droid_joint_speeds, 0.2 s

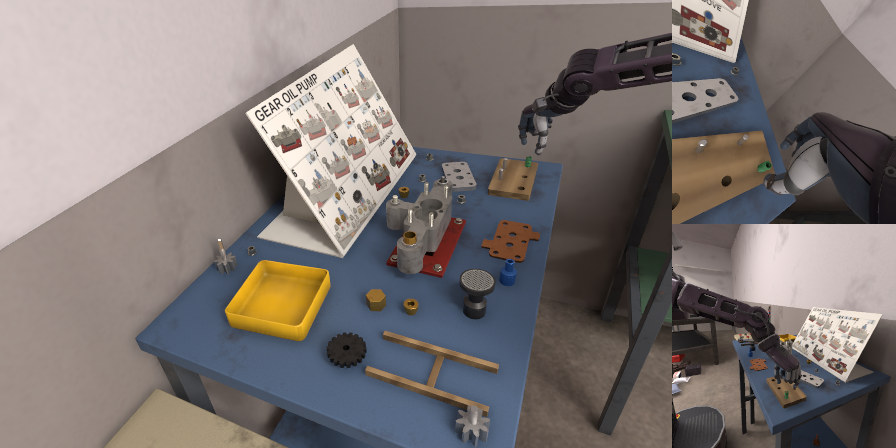R joints 98 86 -117 72 67 -44 51, 422 -631 67, 0 0 -100, 64 -77 0, 24, tips 13 14 105, 13 64 105, 5 37 63, -9 34 56, -18 33 50. Torso joints 680. Base. Camera 373 333 518, 41 -71 -57, -90 -43 -10

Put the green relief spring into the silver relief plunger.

[0.00, 0.00, 0.00, 0.00, 0.00, 0.00, 0.00, 0.81, 0.000, 0.006, -0.003, 0.000, -0.012, -0.002, 0.000, 0.000, 0.000, 0.000, 0.000, 0.000, 0.000, 0.000, 0.000, 0.000, 0.000, 0.000, 0.00]
